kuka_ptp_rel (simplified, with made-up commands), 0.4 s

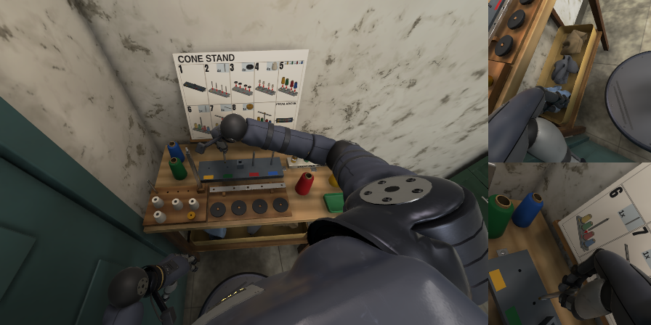R joints 39 44 -48 112 25 -82 45, 553 -228 141, 3 -14 -99, 100 4 3, 0, tips 16 38 124, 24 52 126, 6 54 125, -10 42 59, -22 41 54. L joints -15 14 -25 123 20 -88 -38, 267 97 -22, -13 25 -96, -34 90 28, 96, tips 15 12 123, 21 -106 124, 4 -106 125, -13 -107 122, -28 -104 102. Torso joints 737. Base. Head -33 52. Camera 113 -41 661, 52 -33 -79, -54 -84 0

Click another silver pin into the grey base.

R: PTP_REL {A1 -2.67, A2 0.70, A3 -0.47, A4 -0.92, A5 -1.86, A6 3.26, A7 0.64}
R: GRIP(0.0)
R: SET_thumb({thumb_x -0.9, thumb_y 0.0, thumb_z 0.3})
L: PTP_REL {A1 -0.04, A2 -0.04, A3 -0.10, A4 0.07, A5 -0.15, A6 -0.02, A7 0.06}
